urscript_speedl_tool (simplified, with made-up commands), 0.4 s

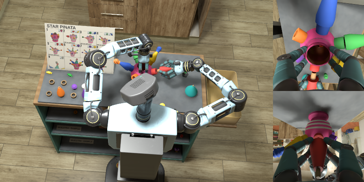R 218 1546 1100, -88 46 14, -15 0 -99, 24, tips 19 -20 130, 19 20 130, -19 21 130, -19 -21 130. L 99 1534 1119, 0 100 0, -2 0 100, 54, tips 19 35 130, 19 -35 131, -19 -36 131, -19 35 131. Base. Camera 2566, 3 85 52, 100 -4 0

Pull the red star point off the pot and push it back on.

right: speedl(in_tool([0.000, -0.001, 0.024, 0.00, 0.00, 0.00]), a=5)
right: rq_move(234)
right: set_thumb([0.000, 0.000, 0.000])
right: set_index([0.000, 0.000, 0.000])
right: set_middle([0.000, 0.000, 0.000])
right: set_ring([0.000, 0.000, 0.000])
left: speedl(in_tool([0.000, 0.000, 0.000, 0.00, 0.00, 0.00]), a=5)
left: rq_move(166)
left: set_thumb([0.000, 0.000, 0.000])
left: set_index([0.000, 0.000, 0.000])
left: set_middle([0.000, 0.000, 0.000])
left: set_ring([0.000, 0.000, 0.000])
set_base([0.000, 0.000, 0.000])
